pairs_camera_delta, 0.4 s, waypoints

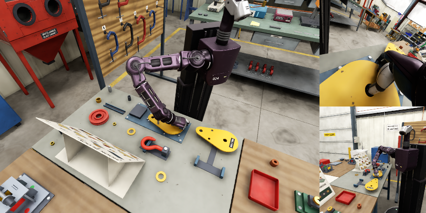R 124 115 985, 13 54 83, 99 -5 -12, 28, tips 11 11 92, 13 66 92, 5 36 60, -8 34 54, -18 33 49. Base. Camera 787, 2 -71 -71

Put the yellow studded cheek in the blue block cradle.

position x=-4 y=-1 z=-1 rotation rx=+0.2 ry=-0.9 rz=+0.9 grip=-4 thumb thumb_x=+2 thumb_y=+2 thumb_z=-2 index index_x=+0 index_y=-3 index_z=-1 middle middle_x=+0 middle_y=+0 middle_z=+1 ring ring_x=+0 ring_y=+0 ring_z=+0 little little_x=+1 little_y=+0 little_z=-1 | base forward=+0 left=+0 turn_left=+0.0
